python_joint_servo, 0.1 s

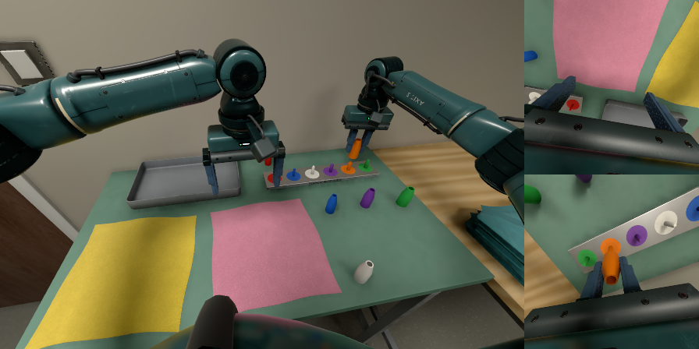R joints 81 45 -69 62 -102 99 -153, 575 -377 96, 1 1 -100, 21 98 1, 26. L joints 97 8 -84 90 97 -97 83, 415 -38 160, 0 0 -100, 0 100 0, 110. Torso joints 332. Base. Head -10 41. Camera 112 -15 448, 74 -13 -66, -18 -98 0
right.servo_j([1.409, 0.782, -1.196, 1.075, -1.788, 1.729, -2.676])
right.gripper.move(0.026)
left.servo_j([1.692, 0.146, -1.458, 1.573, 1.692, -1.701, 1.442])
left.gripper.move(0.110)
torso.move(0.332)
base.move(0.000, 0.000, 0.000)
head.move(-0.178, 0.721)

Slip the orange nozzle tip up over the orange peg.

right.gripper.move(0.020)
